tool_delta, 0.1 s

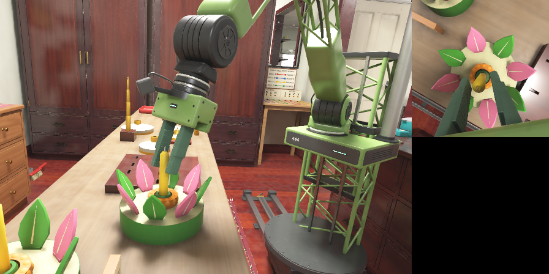R -64 179 433, -25 93 -25, -71 0 70, 32. Base. Camera 1077, 2 25 97, 100 -7 0

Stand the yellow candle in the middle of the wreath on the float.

R503499453 B500500500
